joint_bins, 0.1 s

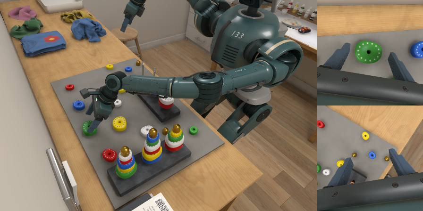R joints 141 54 -123 112 -84 89 85, 457 -304 257, 32 -24 -92, -58 -81 1, 77. L joints 90 7 -103 48 -104 53 44, 714 61 62, 55 -7 -83, -10 -100 2, 81. Torso joints 317. Base. Camera 716 672 700, -31 -65 -69, -93 37 6

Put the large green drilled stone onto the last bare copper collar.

128 128 128 128 128 128 128 179 125 126 128 124 128 126 127 188 128 128 128 128
